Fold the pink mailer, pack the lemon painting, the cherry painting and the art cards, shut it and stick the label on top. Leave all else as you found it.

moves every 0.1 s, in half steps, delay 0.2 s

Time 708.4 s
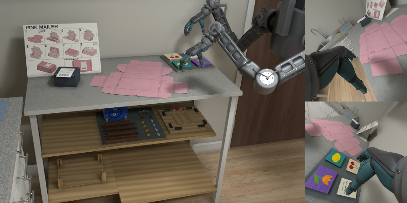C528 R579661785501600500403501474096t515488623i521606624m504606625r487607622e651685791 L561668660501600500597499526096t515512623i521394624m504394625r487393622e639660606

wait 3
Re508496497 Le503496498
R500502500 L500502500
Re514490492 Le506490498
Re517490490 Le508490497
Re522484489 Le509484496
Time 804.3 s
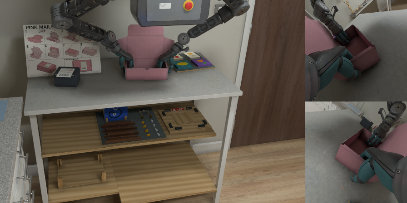C528 R530699725500600500402500480031t515523624i521570626m504570625r487570622e626599728 L472702720500600500400500490004t515465624i521446626m504445625r488445622e398608662

R488406494500498500500t500504501i500494500m500495500r500494500e521458505
R457440479500492500500
R419474465500486500500t500505500i500494500m500495500r500494500
R398494453500484500500t500506500i500494500m500495500r500494500
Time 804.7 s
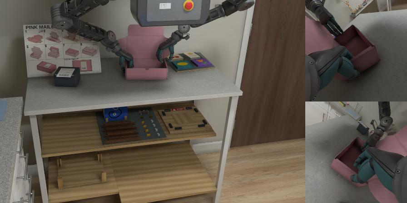C528 R526682724500600501402500478025t515526625i521566626m504566625r487566622e629592729 L472702720500600500400500490004t515465624i521447626m504445625r488446622e398608662

R395494456503484500500t500506500i500494500m500495500r500494500
R397494454503482500500i500493500m500495500r500494500
R397494454503482500500t500505500i500493500m500495500r500494500
R397494454501484502500t500506500i500493500m500495500r500494500e395524523
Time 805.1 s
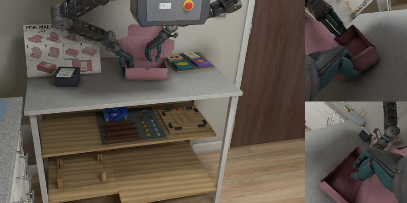C528 R506680715500600502406500467012t515532625i521559626m504561625r487559622e612600736 L472702720500600500400500490004t515465624i521446626m504445625r488446622e398608662

R398496456501484502500t500506500i500493500m500495500r500494500
R398496459501486502500t500506500m500495500
R405502463503488500500t500506500m500495500
R427518479t500506498i500497499m500498499
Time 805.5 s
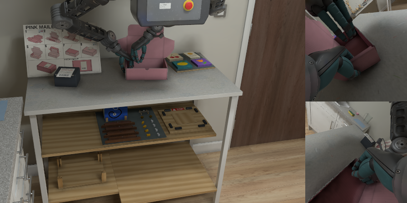C528 R485679706499600502410500457000t515539625i521551626m504554626r487552622e590605740 L472702720500600500400500490004t515465624i521446626m504445625r488446622e398608662

R456536498501496502500t500506498m500499499 Lt501483494i499510496m500502499r501505497
R484540505m500499499
R500532503t501506498
R507528502 Lr500504498
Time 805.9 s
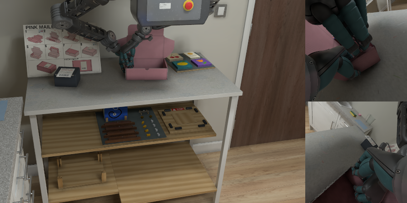C528 R474684703498600503412500453000t514540625i521549625m504551624r487552622e578609738 L472702720500600500400500490005t515465624i521446626m504445625r488445622e398608662

R510534503
R512534503t501506498i500502500
hold
hold
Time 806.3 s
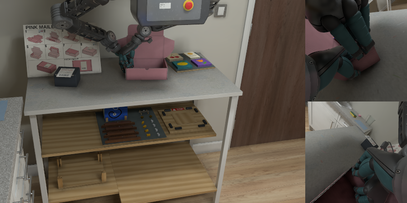C528 R474686703497600503412498453000t514538625i521546624m505547621r487552622e579610737 L472702720500600500400500490005t515464624i521446626m504444625r487445622e398608662

R511520502i501504501
R511494502i501504501
R517466500499502496500t501507498i501506502e512480513 Lt501488497i499508497r501504498
R544454505498508497500t501500499i501509502m499508504r500504500e546474516 Lt500496499i500503499m500501500r500502499
R575458514499514498500t500489500i502516502m499514502r500511500e583474511 L500498497t500501500i500499500m500499500r500499500
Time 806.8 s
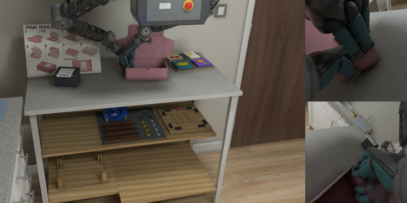C528 R475685704498600504412500453000t514539625i521548625m504549623r487552622e580609738 L472702720500600500400500490005t515464624i521446626m504444625r487445622e398608662

R601476520497516500500t500482500i502519501m500517501r500515500 L503464498t500503500i500497500m500497500r500497500
R606486519497516500500i500517500r501511499 L506422498t500504500i500495500m500494500r500495500
R604494520497516500500i499511499m500508500r501509499 L504396502t500513500i500483499m500487500r500485500
R603498518499516498500t501497500r500506500 L498400497t500511500i500485499r500487500
